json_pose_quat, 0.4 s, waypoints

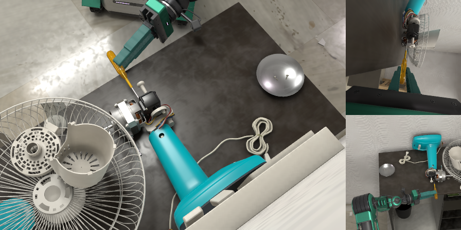R 971 159 31, 84 -51 -17, 11 -14 98, 17. Camera 1404 372 901, -34 -6 -94, -17 98 0
{"arm": {"position": [0.971, 0.159, 0.031], "rotation": [0.552, 0.676, 0.355, 0.335], "gripper": 0.017}}

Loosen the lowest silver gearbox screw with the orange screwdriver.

{"arm": {"position": [0.967, 0.154, 0.034], "rotation": [0.394, 0.787, 0.368, 0.300], "gripper": 0.008}}
